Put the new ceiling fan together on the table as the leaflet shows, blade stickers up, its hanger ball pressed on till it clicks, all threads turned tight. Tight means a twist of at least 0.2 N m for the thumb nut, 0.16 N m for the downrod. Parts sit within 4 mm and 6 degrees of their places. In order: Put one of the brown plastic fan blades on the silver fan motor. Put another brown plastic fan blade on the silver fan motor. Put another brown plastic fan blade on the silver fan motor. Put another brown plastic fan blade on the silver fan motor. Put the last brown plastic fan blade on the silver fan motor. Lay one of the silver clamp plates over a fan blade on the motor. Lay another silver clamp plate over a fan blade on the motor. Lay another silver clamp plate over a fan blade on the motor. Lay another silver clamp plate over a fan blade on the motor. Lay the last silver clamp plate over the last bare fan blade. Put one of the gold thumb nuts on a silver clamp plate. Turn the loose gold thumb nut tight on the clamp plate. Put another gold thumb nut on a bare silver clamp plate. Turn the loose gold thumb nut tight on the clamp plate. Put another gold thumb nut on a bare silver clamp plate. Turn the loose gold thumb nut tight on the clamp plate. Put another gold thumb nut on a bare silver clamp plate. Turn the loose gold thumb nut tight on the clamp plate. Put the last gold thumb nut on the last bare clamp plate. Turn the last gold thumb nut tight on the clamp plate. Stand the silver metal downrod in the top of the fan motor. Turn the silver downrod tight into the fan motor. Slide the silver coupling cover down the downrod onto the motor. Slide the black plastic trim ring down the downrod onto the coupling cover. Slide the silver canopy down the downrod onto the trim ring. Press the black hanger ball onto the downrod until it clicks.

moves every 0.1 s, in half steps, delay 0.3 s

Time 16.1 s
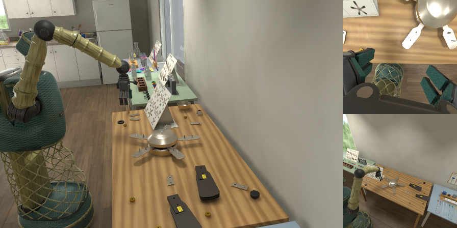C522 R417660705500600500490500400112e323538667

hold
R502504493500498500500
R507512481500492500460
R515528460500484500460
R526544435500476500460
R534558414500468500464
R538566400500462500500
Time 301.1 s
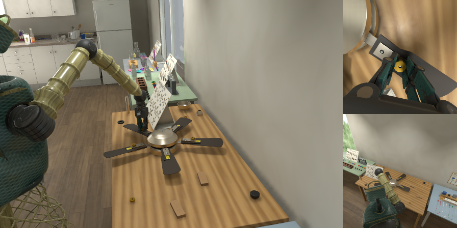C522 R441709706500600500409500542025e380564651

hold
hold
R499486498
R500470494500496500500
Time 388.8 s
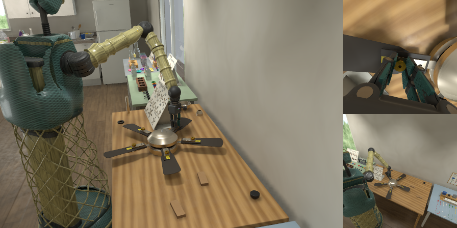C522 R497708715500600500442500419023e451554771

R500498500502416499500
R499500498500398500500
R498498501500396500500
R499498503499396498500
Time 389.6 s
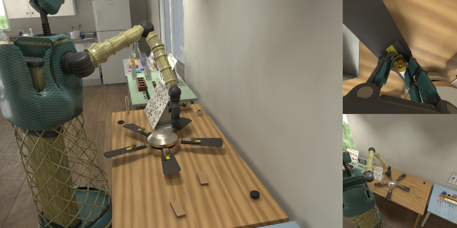C522 R497708715500600500529500404035e452553769

R500498500499396498500
R497498499500396500500
R498498501500396500500e507490487
R500500500500396500500
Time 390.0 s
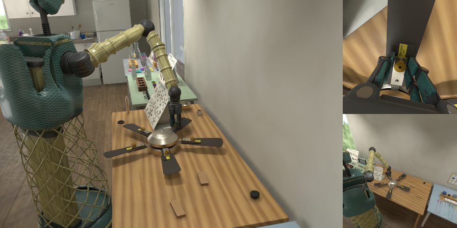C522 R497708715500600501588500452035e453551767

R500498500501396497500
R498498501501396497500
R498498501500396500500e509488482
R498500501500396500500
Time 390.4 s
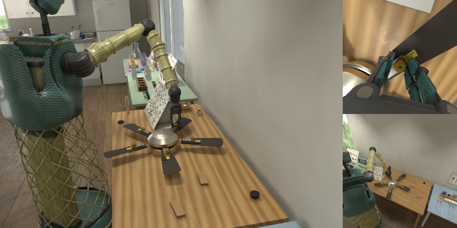C522 R497708715500600500596500528035e455550765

R500498500499394498500
R500498500499396498500
R498498501500396500500
R498500501500396500500e518482465
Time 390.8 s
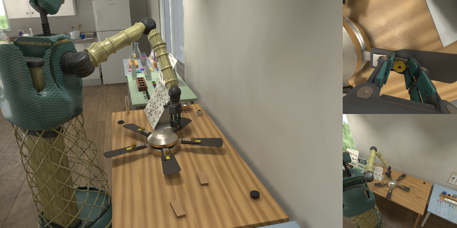C522 R497708715500600501548500588035e457547760

R500500500502394499500
R499498498502394499500
R497498499499392498500
R499498503499388498500e523474440
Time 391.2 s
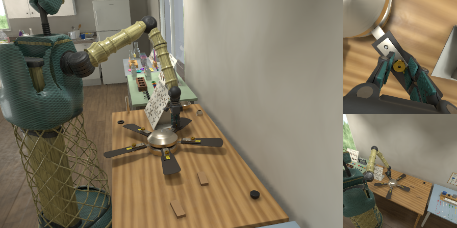C522 R497708715500600500472500596035e459544755

R498498501499392498479
R500498500500430500500
R499498498500472500500
hold
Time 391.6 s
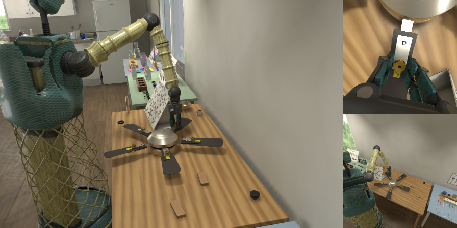C522 R497708715500600500411500545035e464539744

R498500501500506500500
R498500501500546500500
R498500501501590502500
R498500501501608502500e474526565
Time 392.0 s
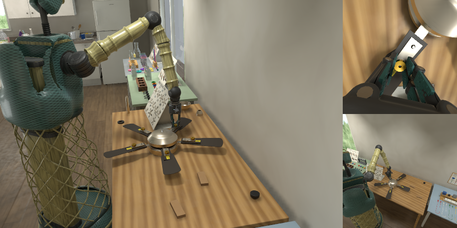C522 R497708715500600500401500514023e466536738

R498500501501610502500
R498500501501610502500e477526553
R498500501501608502500
R498500501501606502500e484520536
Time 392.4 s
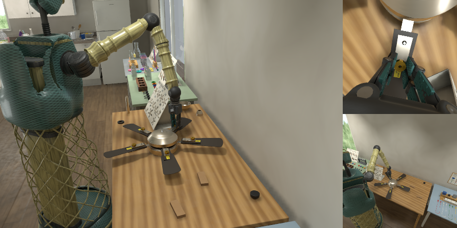C522 R497708715500600501422500563023e463540747

R498500501501604502500
R498500501501606502500e488516527
R497500503501606502500
R497500503501604502500
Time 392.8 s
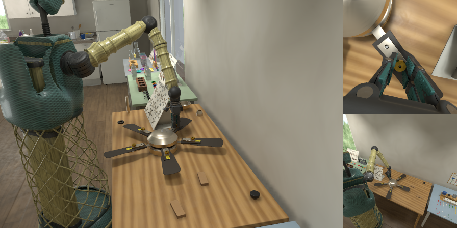C522 R497708715501600501491500600023e458545757

R497500503501604502500e492512515
R499500503501604502500
R499500503501604502500
R499500503501604502500e497508509
